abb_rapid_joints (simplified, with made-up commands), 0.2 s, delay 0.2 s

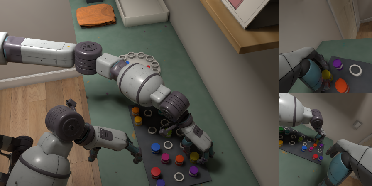R joints 99 60 -34 123 -115 101 -135, 680 -306 227, 0 0 -100, 100 0 0, 119, tips 21 -14 152, 30 130 154, 6 130 155. L joints 120 -2 -79 47 66 -59 21, 989 -215 46, 0 0 -100, -87 50 0, 30, tips 21 -33 153, 34 -83 155, 9 -83 154. Torso joints 279. Base. Camera 732 -805 1088, 4 67 -74, 100 -6 0
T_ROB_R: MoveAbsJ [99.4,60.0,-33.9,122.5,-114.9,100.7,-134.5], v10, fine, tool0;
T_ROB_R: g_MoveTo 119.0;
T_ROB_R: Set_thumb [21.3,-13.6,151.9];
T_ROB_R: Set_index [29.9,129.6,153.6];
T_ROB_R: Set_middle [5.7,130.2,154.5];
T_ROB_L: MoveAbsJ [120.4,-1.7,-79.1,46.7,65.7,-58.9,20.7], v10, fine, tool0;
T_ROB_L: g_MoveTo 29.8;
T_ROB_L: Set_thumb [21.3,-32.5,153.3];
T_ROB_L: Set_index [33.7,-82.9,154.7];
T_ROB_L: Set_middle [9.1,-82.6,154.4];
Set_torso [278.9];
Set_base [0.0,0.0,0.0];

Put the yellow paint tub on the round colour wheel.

T_ROB_R: MoveAbsJ [99.5,60.0,-33.9,122.6,-115.0,100.7,-134.5], v10, fine, tool0;
T_ROB_L: MoveAbsJ [121.9,-0.9,-77.9,48.2,66.1,-61.1,20.9], v150, fine, tool0;
T_ROB_L: g_MoveTo 12.1;
T_ROB_L: Set_thumb [23.5,-54.3,146.1];
T_ROB_L: Set_index [32.4,-71.4,151.5];
T_ROB_L: Set_middle [8.1,-72.0,149.9];
Set_base [-0.1,0.1,0.0];
